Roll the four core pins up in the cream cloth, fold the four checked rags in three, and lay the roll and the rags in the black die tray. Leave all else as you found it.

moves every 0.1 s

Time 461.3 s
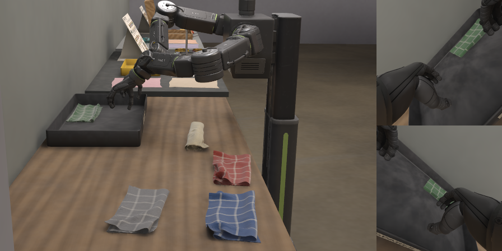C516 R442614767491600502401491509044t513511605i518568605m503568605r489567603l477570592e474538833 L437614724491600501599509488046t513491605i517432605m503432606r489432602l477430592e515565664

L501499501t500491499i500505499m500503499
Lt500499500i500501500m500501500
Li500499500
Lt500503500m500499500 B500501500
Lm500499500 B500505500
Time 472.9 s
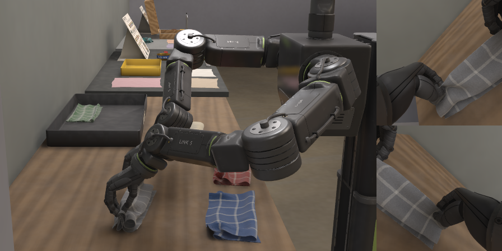C516 R465630578497600500400497508001t514536602i518550605m504549605r489546603l477547592e500550642 L461630535497600501599503488001t513466603i518451605m504453605r489455603l476455592e538572479

Rl500499500e500495498
L502496501i499512496m500504498r501502500
Ri500488496m500495498r500498499
hold
Rt501515494l499499500 Lm500505498r500502499l500501500
hold
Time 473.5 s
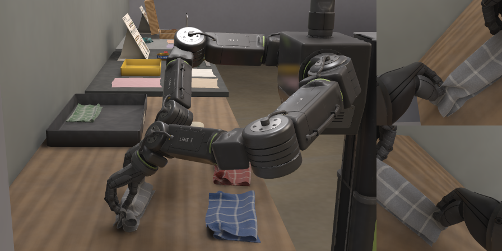C516 R466629578497600500400497508001t514535603i517550606m504548605r489545602l477546592e500549642 L461628535497600501599503488001t513466603i517451606m503453604r489456603l476456592e538571478

Rm500495498 Lr500502499
Rt501516493i500487495r501498500l500499500 Lt502482492i500513495
R501495502500500501500m500494498 L501496501500500501500
R501488502500499502500i499487495 L502489501500499502500
R501481502501499504500 L503481502500499504500
R501475502501499505500 L503476502500499505500
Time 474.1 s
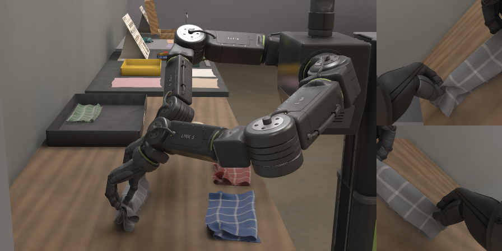C516 R466625578494600501400494507001t515536603i517550606m503548605r490544603l477545592e500547643 L462625535495600501599505489001t513466603i517451606m503453605r489456603l476456592e539571478

R501472503501499506500 L503472503500499506500
R500470504500498506500e503480506 L502471504500498506500
R498469507500497507500e504477509 L501468508500497507500
R495466512500496507500 L499467512500496507500
R492465518500496508500 L497466517500496508500e489493506
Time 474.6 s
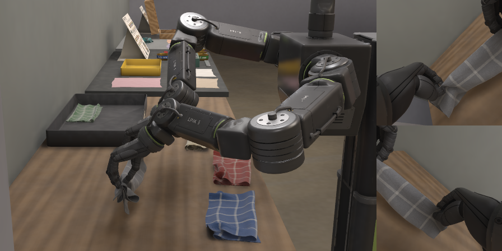C516 R464613580486599501401486504001t514536603i517550606m503548605r490544603l477545592e502538646 L462614537486599500599514492001t513466603i517451606m503453605r489456603l476456592e539568476

R488466523500496508500 L495466523500496508500e484492509
R487471527500496508500 L494471527500496508500e481497513
R486478529501496508500 L493477529500496508500e479501516
R487485529501497507500 L493484530500497507500e478504519
R488491529500497505500 L493490530500497506500e478505520
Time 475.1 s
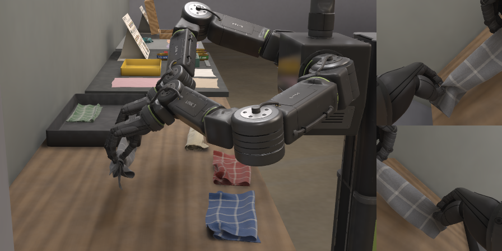C516 R458602592474597500403474498001t515536603i517550606m503548605r490544603l477545592e505531658 L458602548475597499597525498001t513466603i517451606m503453605r489456603l476456592e532567482

R489495530500498503500 L493495530e478505521
R491497530500498502500 L494497530500498503500
R492497528500498502500 L494498528500498502500
R493498526500498502500 L496498526500498502500e482501520
R495499520 L497499520e486498516
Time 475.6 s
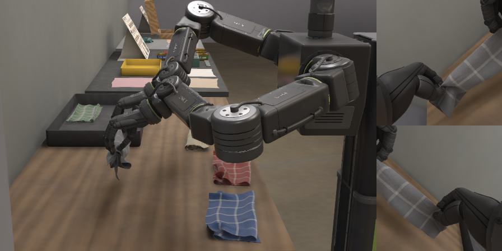C516 R454601603471596499404471495001t515536603i517550606m503548605r490544603l477545592e508531669 L455601560471596499596529501001t513466603i517451606m503453605r489456603l476456592e523569491

Le491498511
L500499505
hold
R501499500
hold
hold
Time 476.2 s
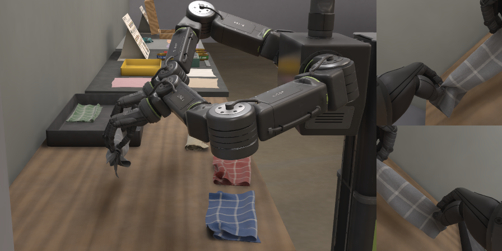C516 R453601605471596499405471495001t515536603i517550606m503548605r490544603l477545592e509531672 L455601562471596499596529501001t513466603i517451606m503453605r489456603l476456592e521568493

hold
L501500500
L501500499
hold
hold
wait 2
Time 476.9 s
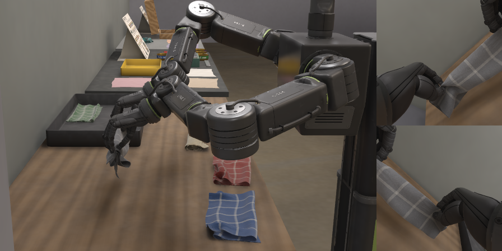C516 R453601605471596499405471495001t515536603i517550606m503548605r490544603l477545592e509531672 L454601562471596499596529501001t513466603i517451606m503453605r489456603l476456592e521568493

B501496500
B502489500
B503480500
B504473500
B506465500
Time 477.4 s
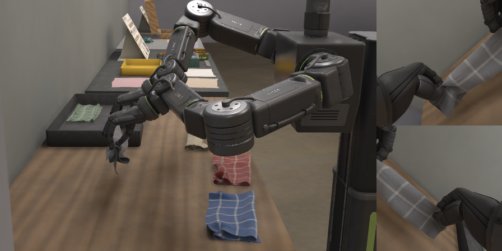C516 R451601614471596499405471495001t515536603i517550606m503548605r490544603l477545592e507531679 L453601571471596499596529501001t513466603i517451606m503453605r489456603l476456592e520568501

B508458500
B509451500
L501500501 B509446500
B510441500
B511437500
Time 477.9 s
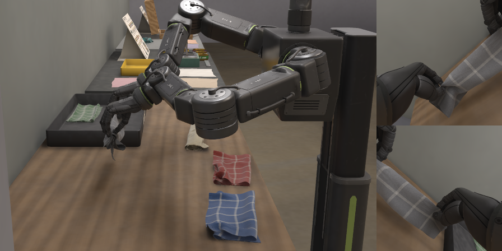C516 R445601642471596499405471495001t515536603i517550606m503548605r490544603l477545592e502531705 L447601598471596499596529501001t513466603i517451606m503453605r489456603l476456592e514568527

B511433499
B511431499
B512429500
B513429500
B512429500
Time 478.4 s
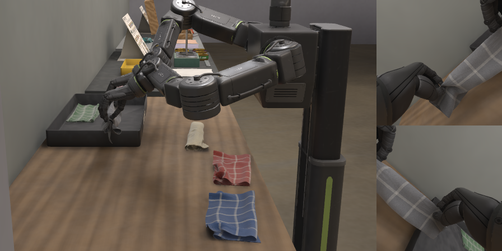C516 R438601679471596499405471495001t515536603i517550606m503548605r490544603l477545592e494531742 L439601636471596499596529501001t513466603i517451606m503453605r489456603l476456592e507568563

B512430500
B512432500
B511435500
B510439500
B509444500
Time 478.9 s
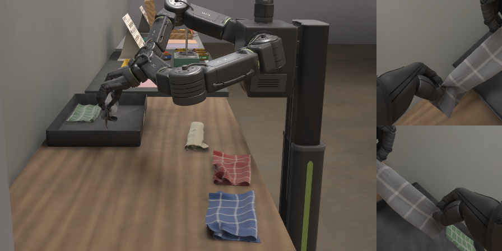C516 R431601714471596499405471495001t515536603i517550606m503548605r490544603l477545592e487531777 L432601671471596498596529501001t513466603i517451606m503453605r489456603l476456592e500568598

B509450500
B508456500
B507463500
B505470500
B503478500
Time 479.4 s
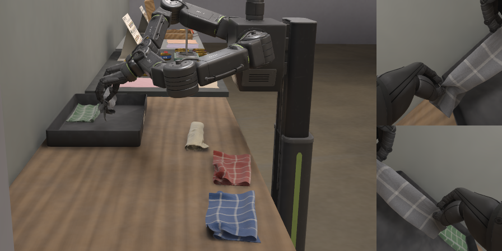C516 R426601735471596499404471495001t515536603i517550606m503548605r490544603l477545592e482531799 L428601691471596498596529501001t513466603i517451606m503453605r489456603l476456592e495568621

B502486500
hold
hold
hold
hold
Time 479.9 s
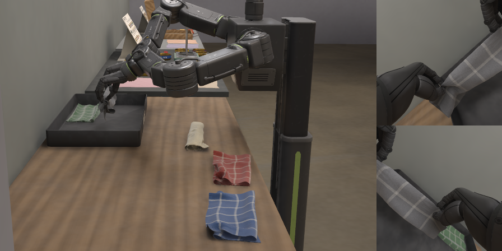C516 R426601736471596499405471495001t515536603i517550606m503548605r490544603l477545592e482531803 L427601693471596499596529501001t513466603i517451606m503453605r489456603l476456592e494568624

hold
hold
R499504502 L499504502
R497510503 L497509503
R494516504500500501500 L494514504500500501500
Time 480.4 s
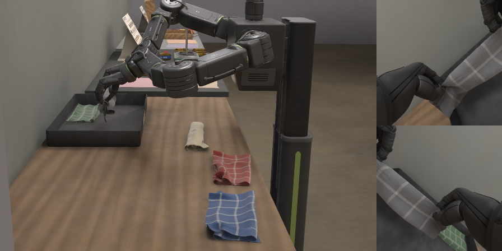C516 R425603737471596499404471495001t515536603i517550606m503548605r490544603l477545592e481532803 L427603693471596499596529501001t513466603i517451606m503453605r489456603l476456592e494569625

R492518505 L492517505
R490520505 L490520505
R488521504499500502500 L489521504500500501500
R487523503 L487522503
R484524502e494527497 L485523503
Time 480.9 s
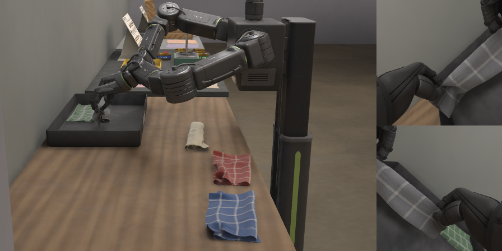C516 R421611738469595499405469495001t515536603i517550606m503548605r490544603l477545592e479539803 L422611695470595498595530501001t513466603i517451606m503453605r489456603l476456592e493574628

R482524502e494526495 L482524502
R480524502e494526493 L480524501
R478522501 L478523501
R477521500 L477521500500500501500
R477519499500500501500 L476519499
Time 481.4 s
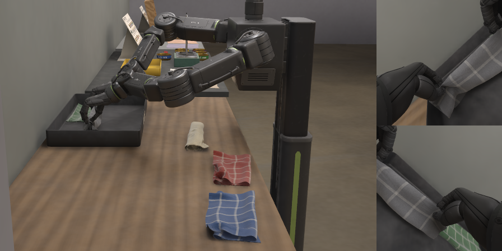C516 R411622739469595499405469495001t515536603i517550606m503548605r490544603l477545592e477549800 L412622696470595498595530501001t513466603i517451606m503453605r489456603l476456592e491578633

R476517499 L476517499500500502500e492504516
R476514499500500502500 L476514499
R476512499 L476511499500500503500
R477509500500500502500e496513484 L477509499
R478507500500500502500e497509484 L478508499
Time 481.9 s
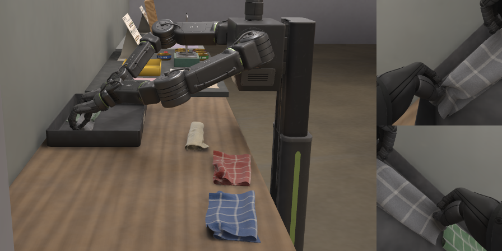C516 R400628739468595499406468495001t515536603i517550606m503548605r490544603l477545592e475555794 L401628695467595499595533501001t513466603i517451606m503453605r489456603l476456592e488579639

R481505500500500502500 L481505499500499502500
R484503499500500502500 L484503499
R490501499 L490501499
hold
L499499500
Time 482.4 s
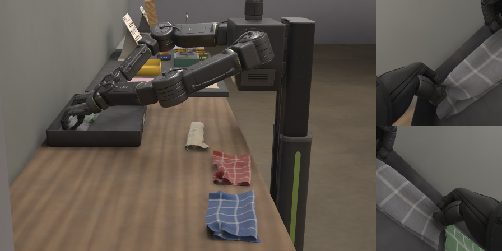C516 R394629738466594499406466495001t515536603i517550606m503548605r490544603l477545592e474557790 L396629695466594498594534502001t513466603i517451606m503453605r489456603l476456592e487580644

R501499501
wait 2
R503505500 L504505500
R505510499500500498500 L506510499501501499500
R507511499500500496500 L507511499501501496500
R506509499500500494500 L507509499501501494500
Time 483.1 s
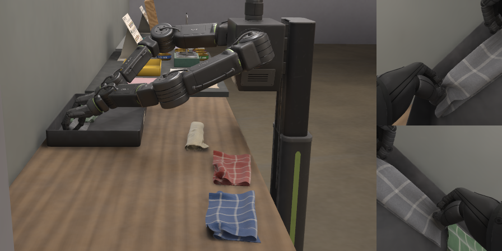C516 R395631738467594499406467495001t515536603i517550606m503548605r490544603l477545592e474559790 L397631695467594499594533501001t513466603i517451606m503453605r489456603l476456592e487581644

R505506500500500493500 L506506500500500492500
R504505501500500492500 L505505500500500491500
R503503501501500491500e500501496 L503503500500500491500
R502502501501500490500 L501502500500500490500
R500502500501500489500 L499502500500500490500
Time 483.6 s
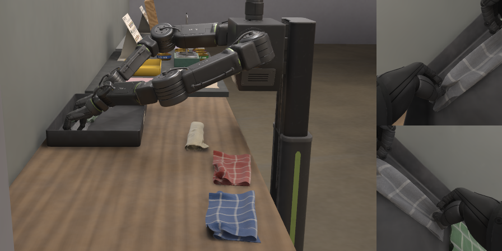C516 R397634738479598499402479495001t515536603i517550606m503548606r490544603l477545592e474559788 L399634695479598499598521501001t513466603i517451606m503453605r489456603l476456592e486580645

R498501500500500490500l500499500 L498502500500500490500r500502500
R497501500500500491500 L497501499500500491500
R496500500500500491500 L496501500501500491500
R495501500500500492500e500508490 L495501500501500492500
R496501500500500493500e499512491 L495501500501500493500
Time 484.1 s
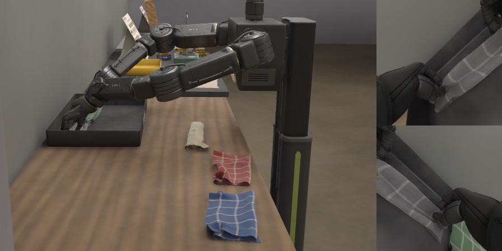C516 R396634738493600500400493495001t515535603i517550606m503548605r490544603l477544592e474559785 L398634695493600500600507501001t513466604i517452606m503454604r489457603l476456592e483577650

R497501500
hold
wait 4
L501500500
hold
hold
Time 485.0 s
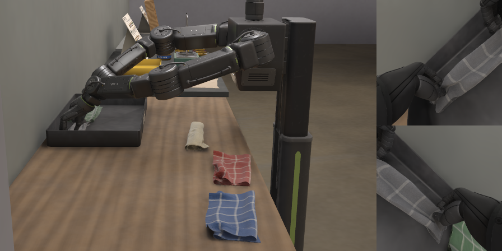C516 R395634738496600499400496495001t515535603i517550606m503548605r490544603l477544592e474561784 L397634695496600500600504501001t513467604i517452606m503454604r489457603l476456592e483577652

hold
R501501500500500498500t500515493l500501500 L500501500500499498500t502482493i500512496
R501501500501500495500t499508497i500492497m500497498r500502500l500503500 L500502500499499495500t501490496i500507497m500501499r500498499l500497500
R501501500501500493500t498497500i500499499m500501499r500506500l500506500 L500502500499499493500t500501500i500500499m500497501r500493499l500493500
R501501500501500493500t498493501i501501500m500503500r500507500l500506500 L500501500500500493500t500504501i500498500l500494500
R501501501500500493500t498488501i501505500m501507500r500508499l500508500 L501501500500500493500t500509501i500493500m500492501r501491500l500492500
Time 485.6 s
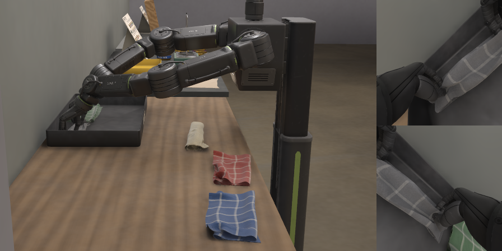C516 R395634738502600500400502495003t514534603i517549605m503548605r490547603l477548592e474562781 L397634695502600500600498502004t513468604i518451605m503452604r489453602l476452592e482576655

R502500500500500493500t498491501i500504500m501504501r500504500 L501500500500500493500t500507500i500496500m500495501r501496500l501496500
R502499501500500493500t499490501i500509500m500508501r500507500l500508500 L502499500500500493500t500510500i500491500m500489501r500493500l500492500
R502498500500500493500t500498500i500506500m500504500r500504500l500504500 L502498500500500493500t500502500i500496500m500494501r500498500l500497500
R502499500t500495500i500509500m500509500r500507500l500507500 L502499500500500495500t500505500i499491500m500489500r500494500l500493500
Ri500504500m500508500 Li499492500m500491500r500495500l500495500
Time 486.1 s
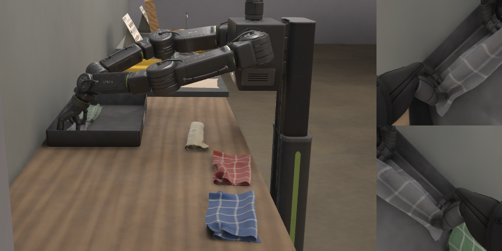C516 R395634738512599500401512495023t512522604i518558605m504556605r490556602l477557592e474564778 L397634695512599500599488502022t513478605i518443605m503443605r489445602l477443592e480575659

Ri500502500m500507500l500504500 Lt500504500
Rt500497500m500505500r500503500l500503500 Lt500503500i500495500m500495500r500497500l500497500
R503499501t500497500i500502500m500505500r500504500l500504500 L502499499t500504500i500495499m500495500r500496500l500496500
Rt500496500m500505500l500504500 Lt500504500i500495499m500495500r500496500l500495500
Rt500495500i500504500m500506500r500505500l500505500 L503499500t500505500i500494500m500495500r500495500l500495500
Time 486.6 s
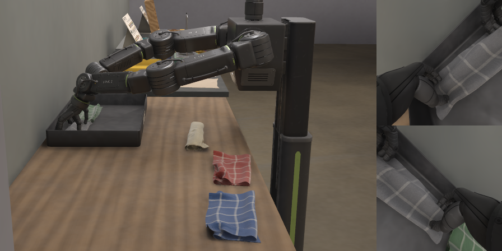C516 R395634738513599500401513495034t512517604i518562605m504566605r490562602l477564592e474564778 L397634695514599500599486502037t513483604i517434605m503433605r489438602l477436592e480575659

R503499500i500503500r500503500l500503500 L503499500i501500501
Li501503501m500498500
Rt501497500i500503500m500503500r500503500l500503500 Lt500504500i500501501m500497500r500496500l500497500
Rt501497500i500503500m500503500r500503500 Lr500497500
L503499500i500499500m500498500
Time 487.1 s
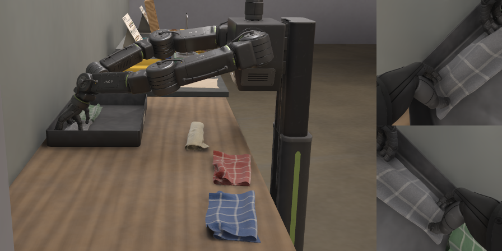C516 R396634738513599500401513495044t512512604i518566605m503571605r490567602l477569592e474563778 L397634695514599500599486502045t512488605i518432606m503429605r489432602l477431592e481575659

R503499501
Rt500497500i500503500m500503501r500503500l500503500 L502499500t500504500i500496499m500498500r500497500l500497500
Rt500497500i500504500r500503500 L502499500m500500501
Rt500497500i500503500r500503500 Li500496500
R502499500m499501500 Li500499500
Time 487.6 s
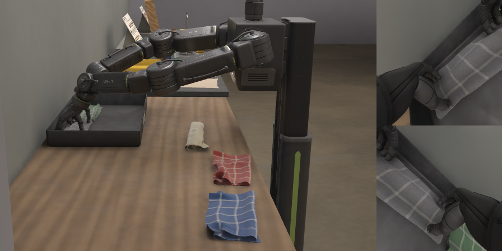C516 R396634738513599500401513495052t513508604i518571605m503573605r490572602l477573592e474563779 L398634695514599500599486502053t512493605i518427605m503428606r489428602l476427592e481575658

R502499500t500497500i500502500m499503500r500503500l500502500 L502499500t500503500i500498500m500498500r500497500l501499500
Rt500497500i500503500m499504500r500503500l500503499 Li500498500m500497500
Rt500497500 Lr500497500l500498499
Rm500502500 L502499500l500498499
Rt500497500i500503500m501503500r500502500l500501500 Lt500503500i500498500m500496500r500497500l500496499
R503499500t500497500i500503500m501504500r500503500l500503499 L503499500t500504500i500497500m500495500r500497500l500496499
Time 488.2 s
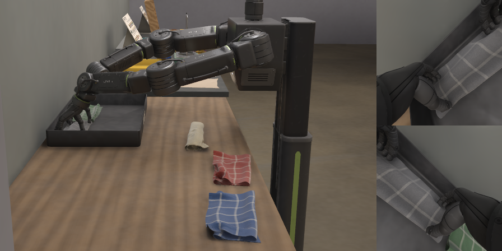C516 R396634738513599500401513495059t513504604i518575605m503576605r490575602l477577591e474563779 L398634695514599500599486502058t512496605i518425605m503425605r489425602l477424591e481575658

Rt500497500l500502500 Lm500495500
hold
R502499501t500497500i500503500m500504500r500503500l500503499 L502499500t500503500i500497500m500495499r500497500l500498499
R502499501t500497500i500503500m500505500r500503500l500503499 Li500497500m500495499r500497500
Rr500503500 L502499500l500498499
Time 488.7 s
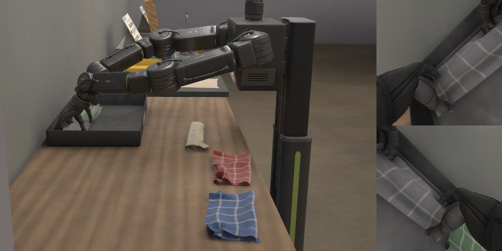C516 R396634738513599500401513495068t513500604i518579605m503581605r489579602l477580590e474563780 L398634695514599500599486502068t512501605i518421605m503418605r489421602l477421590e481575658

hold
Rt500497500i500503500m500503500r500503500l500502499 Lt501503500i500497500m500496500r500497500l499496498
R503499500t500497500i500503500m500504500r500503500l500503499 L502499500m500499501
Lm500501501
L502499500t500501500r500499500
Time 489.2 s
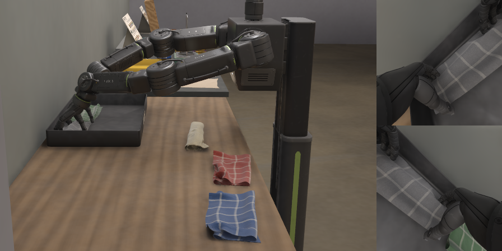C516 R397634738513599500401513495076t513496604i518583605m503586605r489583602l477583588e474562780 L398634695514599500599486502075t513504605i518417605m503416605r489417602l477420590e481575657

R502499501m500500501
hold
Rm500499501 Lm500501500
Rm500499500 L502499500
Rm500498500 Lm500501500
hold
Rm500498500
hold
Rm500498500
R503499499 Lm501501500
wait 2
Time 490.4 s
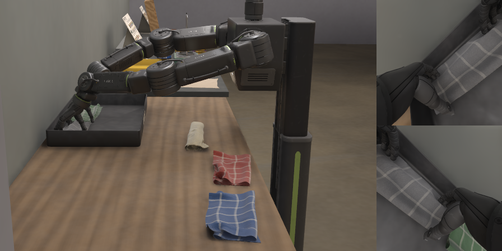C516 R397634738513599500401513495074t513496604i518583605m503583605r489583602l477583588e474562780 L398634695514599500599486502074t513504605i518417605m504418605r489417602l477420590e481575657

Rm500499500
hold
Lm499499500
hold
R502497500 L502497500
R502492500 L502492500
R502487501l500499500 L502487500t500499500m500501500
R503484501500500501500 L502483500500500502500
R504482501500500503500t500503501i500498501r500495500l500498501 L503482500500500504500t500498500i500502500r500505500l500501500
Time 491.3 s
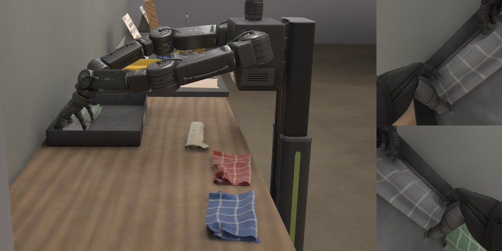C516 R397631738513599500401513495074t513496604i518583605m503582605r489583602l477583588e473560782 L399631695514599500599486502074t513504605i518417605m503417605r489417602l477420590e481573656

R506482500500500505500t500511501i499495501m500497500r500498500e500484510 L505481500500500506500t500491501i500506501m500503500r500502500l500501500
R507482500500500507500t500501500i499500500m500500499r500498500e500481511 L507482500500500507500t500499500i500501500m500501500r500502500l500499500
R509483500500500507500t500505501i500498500m500499500 L509483500500500507500t500493501i500504501m500503500
R510485501500499507500t500497499i500501499m500498500r500499500l500501500 L510486500500500506500t500501499i500500499r500501500l499497499
R510488501500499506500t500501500m500498501l500499501 L510489500500500506500t500496500i500502500e503494486
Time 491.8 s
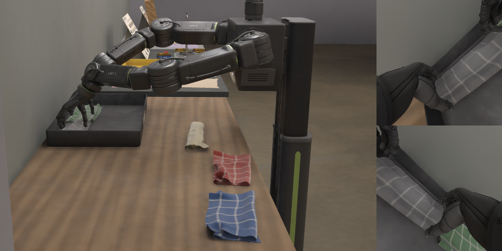C516 R399624738504600500400504495066t513501606i518580606m503581605r489580602l477582589e474552787 L401624695504600500600496502064t513497605i518422606m503421605r489420602l477420590e482572648

R508492501t500508500i500497501m500497500 L508492501t500488500i500506500m500504500e503495490
R506495500t500499499i500499500m500499500 L506495501t500502500i500499500m500501500
Rt500504500i500496500m500498500 L503498500501500501500
Rt500495499i500500499m500501500 Lm500498500
Li500499500
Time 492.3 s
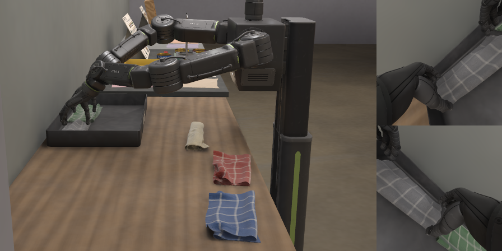C516 R401622738501600500400501494061t513504605i517577606m503578605r489580602l477580590e474550790 L402622695500600501600500502064t513498605i518422605m503422605r489420602l477420590e483570645

Rm500501500
hold
hold
R500500500
hold
hold
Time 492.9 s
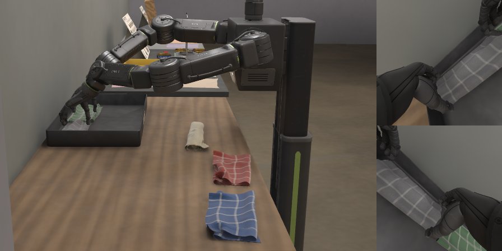C516 R401622738501600500400501494065t512500604i517578605m503579605r489580602l477580590e474550790 L402622695500600501600500502065t513499605i518421606m503421605r489420602l477420590e483570645

R501499501
hold
hold
R499499500500500503500t500501500i500499500m500499500r500498500l500499500 L499499500499500502500t500499500m500501500r500501500l500501500
R496500499500500505500t500502500i500498500m500497500 L495500500499500504500t500493500i500503500m500503500r500503500l500502501
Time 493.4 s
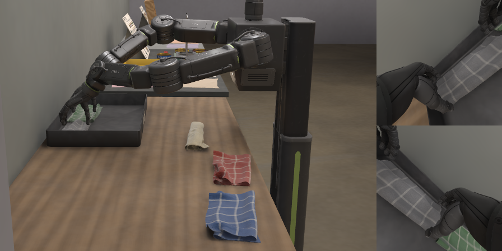C516 R400622738500600500400500494065t513501604i517578605m503578605r489579602l477579590e474550790 L402622695499600500600501502065t513499605i518422606m503422605r489421602l477421590e483570645

R493502499500501507500t500506501i500497501m500499500r500497500l500498501 L492502500499500507500t500501500i500499500m500501500
R491503499499501509500t500503500i500497500m500498500r500499500l500498501 L491504499499500508500t500494500i500504500m500502500r500503500l500503501
R491506499499501510500t500504500r500498500 L491506499499500510500t500500499i500501500m500502500l500501500
R492508498499500511500t500509500i500495500m500497500r500497500l500497501 L491508499500500511500t500498500i500501500m500501500r500503500l500503501
R493511498499500511500t500499500i501500500m500499500 L492510499500500511500t500491500i500505500m500504500
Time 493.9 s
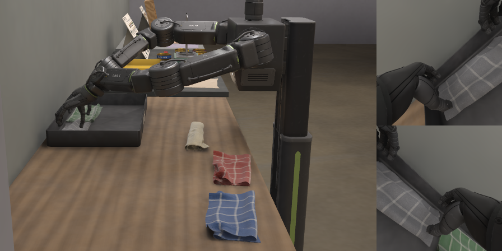C516 R396624738488599500401488495055t513507605i517574605m504576605r490576602l477577591e474553789 L397624694488599499599512502058t513495605i518424606m503424605r489425602l477423591e483573646

R494512499499500512500t500506500i500496500m500497500r500497500l500497501 L494512499499500511500t500498500i500504500r500503500l500503501
R495513499500500511500t500498500i500499500m500497500 L496513500499500511500t500496500i500501500m500501500
R497514499500500511500t500499500i500499500e501514496 L497514501499500510500t500503500i500501500m500501500
R498514500500500509500 L498515500500500509500
R500514500499500508500 L499514500500500507500i500501500
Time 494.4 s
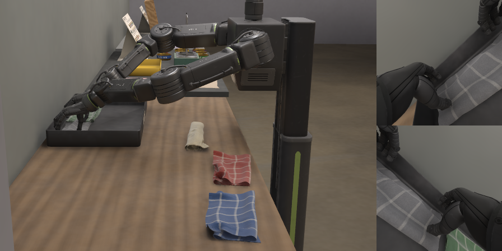C516 R393630737472596499404472495052t512507605i518572605m504572605r490573602l477574592e474559788 L394630694472596498596528502052t513492605i518428606m503427605r489427602l477426592e485578646

R500510500 L501511500500500505500
hold
R501501501
L501499500
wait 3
R501500500 L501500500
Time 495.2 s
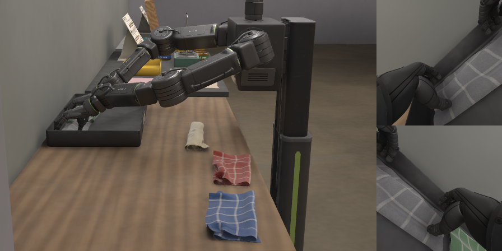C516 R392632737469595499405469495052t512507605i518572605m504572605r490573602l477574592e474561788 L394632694469595498595531502052t513493605i518428606m503427605r489427602l477426592e486581646

R501501500 L501501500
L502502500
L502502500
R502501500 L502503500
R503501500 L502503500
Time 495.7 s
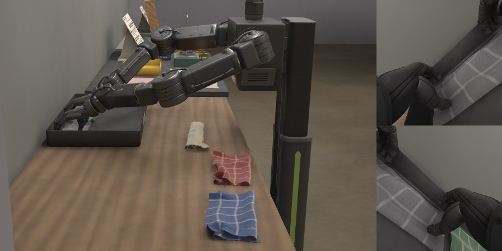C516 R393633737469595499405469495052t512507605i518572605m504572605r490573602l477574592e474562788 L394633694469595498595531502052t513492605i518428606m503427605r489427602l477426592e486581646

R504501500 L504502500t499502499
R505500500 L505502500
R506501501 L506501500
R507501501t500498500 L507501500t500505500
R508500500 L508501500
